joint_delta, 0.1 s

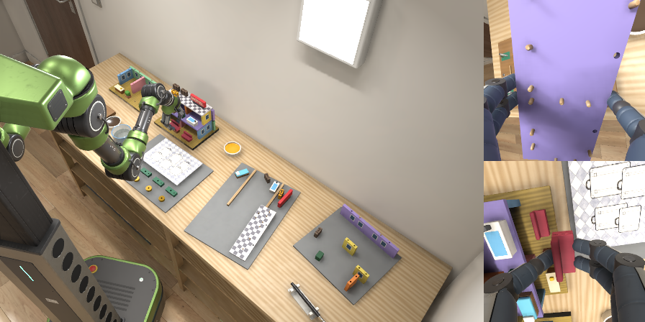R joints -1 13 92 -21 -70 -147, 604 -251 968, 0 0 -100, -85 52 0, 18, tips 0 -18 144, 12 18 146, -12 17 146. L joints 8 11 98 23 -110 36, 598 254 991, 52 8 -85, -61 -66 -43, 99, tips 0 57 146, 12 -59 147, -12 -59 147. Torso joints 759. Base. Camera -589 -808 2233, 63 13 -76, 21 -98 1

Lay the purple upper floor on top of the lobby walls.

R501499501501500499485t500518492i500483493m500483493 L499499502500500501485t500473500i500523501m500523501 B529551500
